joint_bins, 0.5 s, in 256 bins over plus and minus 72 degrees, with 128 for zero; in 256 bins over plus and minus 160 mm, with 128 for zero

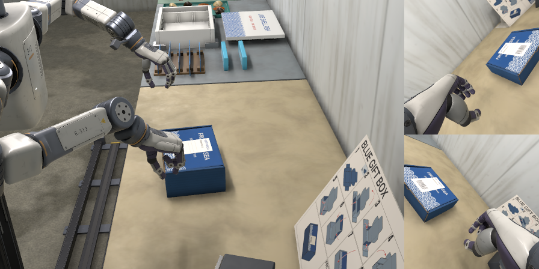R joints 68 83 -78 134 54 -50 42, 450 -270 172, 8 3 -100, 94 34 9, 8, tips 15 31 125, 15 63 125, 6 44 74, -10 40 66, -21 39 60. L joints 80 84 -91 134 53 -49 43, 449 270 172, 9 -3 -100, -93 34 -9, 37, tips 15 -21 124, 21 -73 125, 4 -73 126, -12 -73 121, -27 -76 109. Torso joints 711. Base. Camera 444 -1336 843, 7 88 -48, 99 -11 -4

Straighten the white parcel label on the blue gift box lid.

done
